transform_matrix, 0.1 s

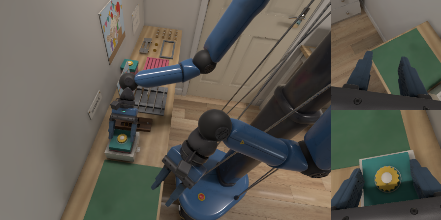R 545 39 94, 13 72 -68, 98 -18 0, 77. L 395 286 232, 50 44 -74, 66 -75 0, 44. Base. Camera 434 403 724, -9 -62 -78, -100 6 7
right matrix: 0.121 0.984 0.132 0.545 0.667 -0.179 0.724 0.039 0.736 0.001 -0.677 0.094; gripper: 0.077
left matrix: 0.559 0.662 0.499 0.395 0.491 -0.749 0.445 0.286 0.668 -0.004 -0.744 0.232; gripper: 0.044
base: 0.000 0.000 0.000

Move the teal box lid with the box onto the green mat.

right matrix: 0.121 0.984 0.133 0.545 0.667 -0.180 0.723 0.040 0.735 0.001 -0.678 0.093; gripper: 0.094
left matrix: 0.559 0.663 0.499 0.395 0.491 -0.749 0.445 0.286 0.668 -0.004 -0.744 0.232
